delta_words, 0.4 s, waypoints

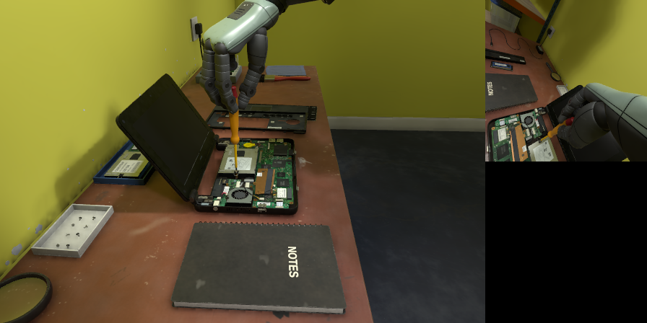R -20 197 569, -7 100 -1, -86 -7 -50, 3, tips 20 45 148, 30 67 150, 7 68 149, -14 52 67. Camera 359, -2 49 87, 100 4 0

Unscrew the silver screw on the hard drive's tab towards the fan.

R left 2 down 2 away 1 ccw 26 close 3t498516494i498490496m501492497r500500500
